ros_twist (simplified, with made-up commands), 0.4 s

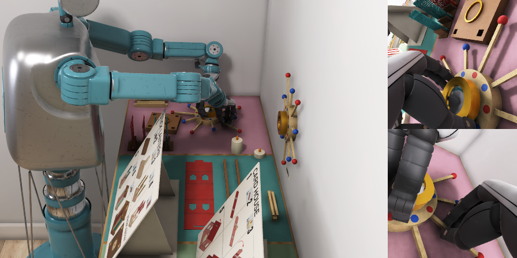R 609 25 21, 5 4 -100, 87 48 6, 0, tips 15 39 123, 20 54 125, 4 54 125. L 569 101 39, 18 -19 -97, 72 69 0, 62, tips 15 -8 125, 21 -86 125, 4 -85 125. Base. Camera -50 -1600 1067, 27 81 -52, 95 -31 1

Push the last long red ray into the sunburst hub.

right_twist: {linear: {x: -0.005, y: 0.011, z: 0.000}, angular: {x: 0.00, y: 0.00, z: 0.00}}
right_gripper: {position: 0.000}
right_thumb: {thumb_x: 0.000, thumb_y: 0.000, thumb_z: 0.000}
right_index: {index_x: 0.000, index_y: 0.000, index_z: 0.000}
right_middle: {middle_x: 0.000, middle_y: 0.000, middle_z: 0.000}
left_twist: {linear: {x: 0.000, y: 0.000, z: 0.000}, angular: {x: 0.00, y: 0.00, z: 0.00}}
left_gripper: {position: 0.048}
left_thumb: {thumb_x: 0.000, thumb_y: 0.000, thumb_z: 0.000}
left_index: {index_x: 0.000, index_y: 0.000, index_z: 0.000}
left_middle: {middle_x: 0.000, middle_y: 0.000, middle_z: 0.000}
cmd_vel: {linear: {x: 0.000, y: 0.000}, angular: {z: 0.000}}
